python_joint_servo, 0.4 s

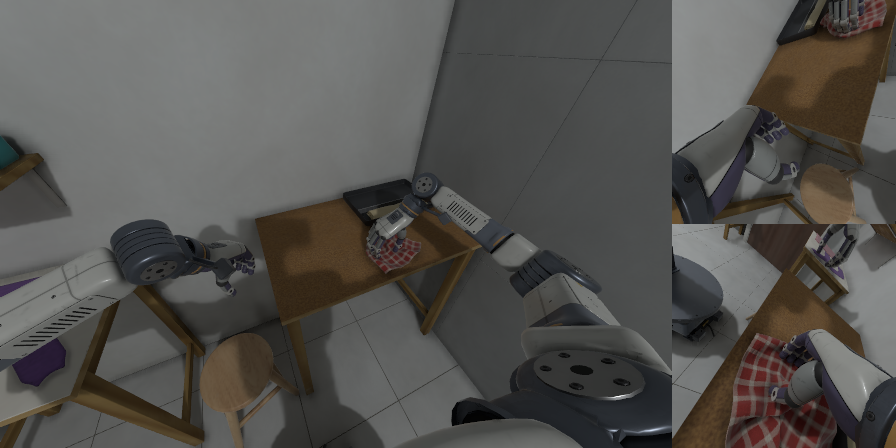R joints 40 59 -30 83 100 -90 -74, 509 -373 16, 0 0 -100, 6 100 0, 47, tips 15 16 124, 21 78 125, 4 79 125, -12 80 122, -27 82 109. L joints 74 38 -73 116 60 -71 37, 509 40 92, 0 -1 -100, -77 64 -1, 46, tips 15 -16 124, 21 -77 126, 4 -77 125, -13 -78 122, -28 -79 109. Torso joints 517. Camera 128 -34 520, 71 -31 -63, -40 -92 0
right.servo_j([0.691, 1.024, -0.530, 1.446, 1.754, -1.572, -1.297])
right.gripper.move(0.047)
right.move_thumb(0.015, 0.016, 0.124)
right.move_index(0.021, 0.078, 0.125)
right.move_middle(0.004, 0.079, 0.125)
right.move_ring(-0.012, 0.080, 0.122)
right.move_little(-0.027, 0.082, 0.109)
left.servo_j([1.285, 0.662, -1.271, 2.024, 1.046, -1.239, 0.641])
left.gripper.move(0.046)
left.move_thumb(0.015, -0.016, 0.124)
left.move_index(0.021, -0.077, 0.126)
left.move_middle(0.004, -0.077, 0.125)
left.move_ring(-0.013, -0.078, 0.122)
left.move_little(-0.028, -0.079, 0.109)
torso.move(0.517)

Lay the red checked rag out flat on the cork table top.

right.servo_j([0.664, 0.983, -0.570, 1.641, 1.651, -1.390, -0.966])
right.gripper.move(0.050)
right.move_thumb(0.015, 0.015, 0.124)
right.move_index(0.021, 0.082, 0.125)
right.move_ring(-0.013, 0.079, 0.122)
left.servo_j([1.283, 0.661, -1.272, 2.022, 1.044, -1.237, 0.641])
left.move_index(0.021, -0.076, 0.126)
left.move_ring(-0.012, -0.078, 0.122)
left.move_little(-0.028, -0.079, 0.110)
torso.move(0.518)
